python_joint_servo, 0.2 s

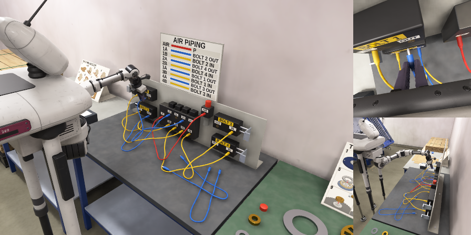R joints -64 99 81 76 -85 -78 -12, 870 282 1056, 41 11 -90, 0 -99 -12, 12. Torso joints 648. Base. Camera -150 -853 1705, 69 57 -46, 65 -76 4
arm.servo_j([-1.122, 1.720, 1.415, 1.331, -1.478, -1.365, -0.203])
arm.gripper.move(0.012)
torso.move(0.648)
base.move(0.000, 0.000, 0.000)

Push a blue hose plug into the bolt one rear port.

arm.servo_j([-1.121, 1.721, 1.414, 1.330, -1.479, -1.366, -0.202])
arm.gripper.move(0.000)
